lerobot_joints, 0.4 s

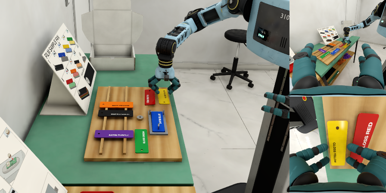R joints 9 63 -31 116 57 -85 61, 373 -307 38, 0 1 -100, 92 -40 0, 38, tips 19 -27 112, 19 27 111, -19 27 112, -19 -27 112. L joints 5 118 -46 115 26 74 130, 354 279 315, 23 -97 -7, -97 -22 -7, 112, tips 19 66 131, 19 -66 131, -19 -66 131, -19 66 131. Torso joints 802. Base. Camera 1024 788 719, -40 -78 -48, -90 44 3
{"right_j1.pos": 9.2, "right_j2.pos": 62.6, "right_j3.pos": -30.7, "right_j4.pos": 116.3, "right_j5.pos": 57.1, "right_j6.pos": -85.3, "right_j7.pos": 60.9, "right_grip.pos": 34, "right_thumb_x.pos": 18.6, "right_thumb_y.pos": -27.2, "right_thumb_z.pos": 111.5, "right_index_x.pos": 18.6, "right_index_y.pos": 27.2, "right_index_z.pos": 111.5, "right_middle_x.pos": -18.6, "right_middle_y.pos": 27.4, "right_middle_z.pos": 111.7, "right_ring_x.pos": -18.6, "right_ring_y.pos": -27.4, "right_ring_z.pos": 111.9, "left_j1.pos": 5.4, "left_j2.pos": 117.6, "left_j3.pos": -45.6, "left_j4.pos": 115.0, "left_j5.pos": 25.8, "left_j6.pos": 73.5, "left_j7.pos": 129.9, "left_grip.pos": 100, "left_thumb_x.pos": 18.6, "left_thumb_y.pos": 66.1, "left_thumb_z.pos": 131.0, "left_index_x.pos": 18.6, "left_index_y.pos": -66.1, "left_index_z.pos": 131.0, "left_middle_x.pos": -18.6, "left_middle_y.pos": -66.1, "left_middle_z.pos": 131.0, "left_ring_x.pos": -18.6, "left_ring_y.pos": 66.2, "left_ring_z.pos": 131.0, "t1.pos": 802.0, "forward.pos": 0.0, "left.pos": 0.0, "turn_left.pos": 0.0}

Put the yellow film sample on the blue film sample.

{"right_j1.pos": 9.1, "right_j2.pos": 62.2, "right_j3.pos": -31.2, "right_j4.pos": 115.6, "right_j5.pos": 56.3, "right_j6.pos": -85.0, "right_j7.pos": 60.8, "right_grip.pos": 34, "right_thumb_x.pos": 18.6, "right_thumb_y.pos": -28.0, "right_thumb_z.pos": 111.6, "right_index_x.pos": 18.6, "right_index_y.pos": 27.6, "right_index_z.pos": 111.6, "right_middle_x.pos": -18.6, "right_middle_y.pos": 27.7, "right_middle_z.pos": 111.3, "right_ring_x.pos": -18.6, "right_ring_y.pos": -28.0, "right_ring_z.pos": 111.6, "left_j1.pos": 5.4, "left_j2.pos": 117.6, "left_j3.pos": -45.6, "left_j4.pos": 115.1, "left_j5.pos": 25.8, "left_j6.pos": 73.5, "left_j7.pos": 129.8, "left_grip.pos": 100, "left_thumb_x.pos": 18.6, "left_thumb_y.pos": 66.1, "left_thumb_z.pos": 131.0, "left_index_x.pos": 18.6, "left_index_y.pos": -66.2, "left_index_z.pos": 131.0, "left_middle_x.pos": -18.6, "left_middle_y.pos": -66.2, "left_middle_z.pos": 131.0, "left_ring_x.pos": -18.6, "left_ring_y.pos": 66.2, "left_ring_z.pos": 131.0, "t1.pos": 801.9, "forward.pos": -0.1, "left.pos": 0.0, "turn_left.pos": 0.0}
